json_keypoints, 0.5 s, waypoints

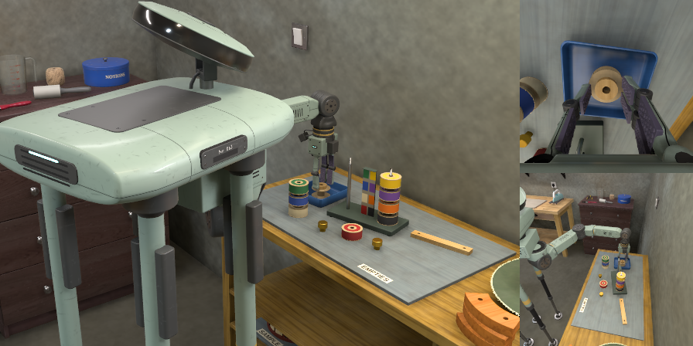R 814 143 65, 0 0 -100, 100 -3 0, 46. Base. Camera -832 -916 866, 73 58 -37, 62 -79 0
{"arm": {"points": [814.4, 142.2, 185.3, 781.4, 143.6, 65.4, 846.9, 141.5, 65.2]}, "base": [0.0, 0.0, 0.000]}

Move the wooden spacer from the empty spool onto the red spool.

{"arm": {"points": [814.6, 142.7, 180.3, 790.0, 143.9, 60.3, 838.6, 142.4, 60.2]}, "base": [0.2, -0.1, 0.000]}
